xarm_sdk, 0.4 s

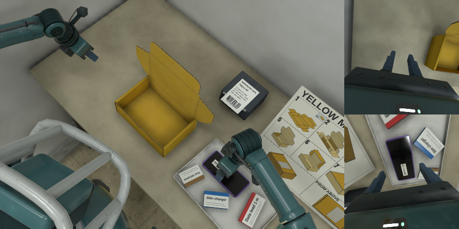R 413 -254 77, 0 0 -100, -94 33 0, 92. L 529 308 140, 30 -18 -94, -32 -94 8, 34. Base. Camera 63 -200 1072, 39 17 -91, 46 -89 3
right.set_servo_cartesian([413.0, -253.6, 77.0, 179.8, 0.1, -109.5])
right.set_gripper_position(710)
left.set_servo_cartesian([528.7, 308.3, 139.9, 175.2, -19.7, -17.1])
left.set_gripper_position(261)
base.move(0.0, 0.0, 0.0)

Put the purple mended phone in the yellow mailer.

right.set_servo_cartesian([412.1, -253.1, 55.2, 179.8, 0.0, -109.5])
right.set_gripper_position(663)
